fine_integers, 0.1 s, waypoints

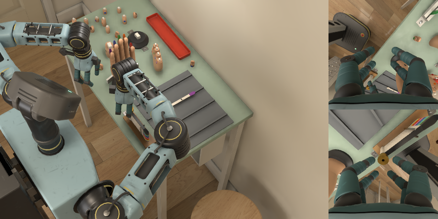R 359 165 866, -7 5 -100, -64 -77 0, 36, tips 18 -24 131, 19 27 131, -19 17 130, -19 -19 131. L 321 336 895, 0 0 -100, 82 57 0, 35, tips 19 25 131, 19 -26 131, -19 -26 131, -19 26 131. Base. Camera -35 -615 2227, 31 43 -85, 80 -59 -1
35946,16531,86563,-29241,10651,1266,3555,1819,-2441,13054,1857,2734,13073,-1857,1706,13037,-1857,-1860,13056,32087,33638,89495,14488,27874,-72,3478,1856,2538,13121,1857,-2559,13136,-1857,-2559,13136,-1857,2560,13136,0,0,0

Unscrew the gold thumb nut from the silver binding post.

35909,16512,86589,-28906,11483,1254,3056,1819,-2359,13103,1857,2349,13122,-1857,2276,13112,-1857,-2259,13102,32056,33652,89473,14486,27874,-69,3515,1856,2561,13125,1857,-2595,13143,-1857,-2596,13143,-1857,2597,13143,-16,-14,0
